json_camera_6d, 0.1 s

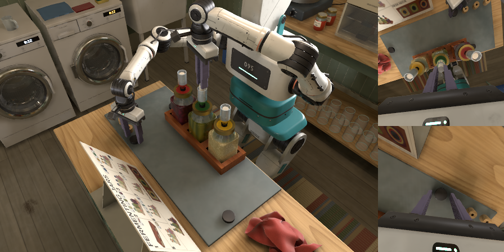R -228 45 1227, 3 69 72, -83 -38 40, 59. L 46 -151 1030, 4 69 72, -45 -63 63, 19. Base. Camera 1824, -3 -69 -72
{"right": {"position": [-0.228, 0.045, 1.227], "rotation": [-0.550, 0.616, -0.564, -0.835, -0.378, 0.401], "gripper": 0.059}, "left": {"position": [0.046, -0.151, 1.030], "rotation": [-0.894, 0.345, -0.287, -0.447, -0.634, 0.631], "gripper": 0.019}, "base": [0.000, 0.000, 0.000]}

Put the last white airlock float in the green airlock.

{"right": {"position": [-0.228, 0.051, 1.234], "rotation": [-0.548, 0.616, -0.566, -0.836, -0.377, 0.399], "gripper": 0.059}, "left": {"position": [0.046, -0.142, 1.039], "rotation": [-0.894, 0.345, -0.286, -0.447, -0.634, 0.631], "gripper": 0.000}, "base": [0.000, 0.000, 0.000]}
